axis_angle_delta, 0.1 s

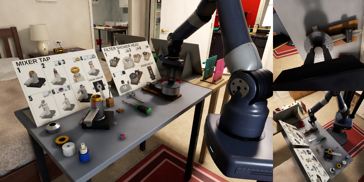R 293 -392 909, 0 1 -100, 80 -60 0, 29. Base. Camera 384 622 1271, 10 -91 -40, -99 -11 1

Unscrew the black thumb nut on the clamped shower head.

position: -0.1 -0.1 -0.1; rotation: -0.02 -0.01 1.00 28.1; gripper: 2.0
base: 0.0 0.0 0.0
